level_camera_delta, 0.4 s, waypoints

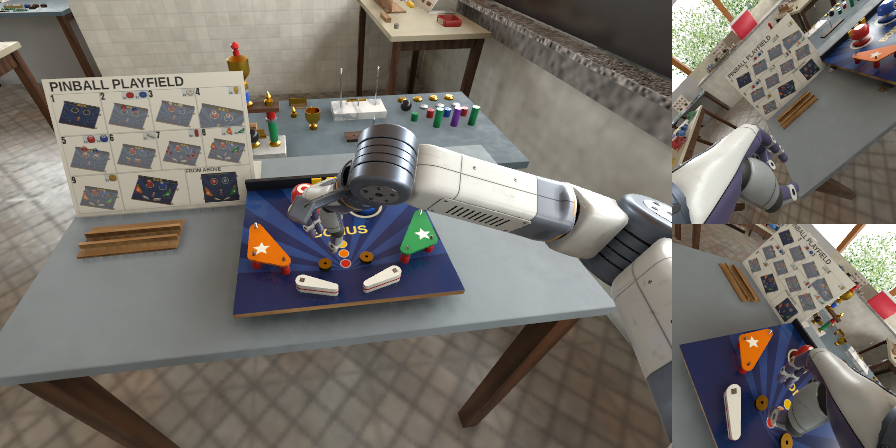R -20 405 389, 0 100 1, -60 0 80, 34, tips 15 22 125, 23 71 126, 6 72 125, -10 40 66, -21 39 59. L -480 322 190, 0 100 0, 2 0 -100, 18, tips 15 -24 124, 15 -70 125, 6 -44 74, -10 -40 66, -21 -39 59. Base. Head -7 44. Camera 1330, 0 69 72, 100 0 0

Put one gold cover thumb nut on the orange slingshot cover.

R500514498499500500501t500499500i500500500m500500500r500500500l500500500 L500500500500500500499t500500500i499500500m500500500r500500500l501500499 E499500
